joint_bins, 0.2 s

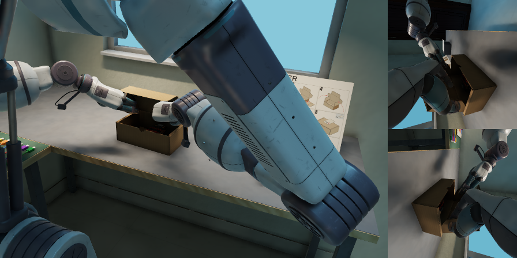R joints 19 42 -47 117 14 -29 -43, 579 -62 121, 85 -1 -52, 3 100 3, 0, tips 21 47 152, 26 65 153, 9 56 78. L joints 13 43 -29 114 66 -36 -95, 582 126 126, 80 -16 -58, 18 98 -2, 29, tips 21 -23 154, 22 -91 155, 9 -54 93. Torso joints 568. Base. Camera -349 -413 575, 86 26 -44, 31 -95 5

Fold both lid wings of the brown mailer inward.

129 128 128 128 128 128 128 1 128 128 128 128 128 128 128 128 128 131 136 132 135 142 105 147 60 128 128 127 128 128 128 128 128 128 127 128 128 128
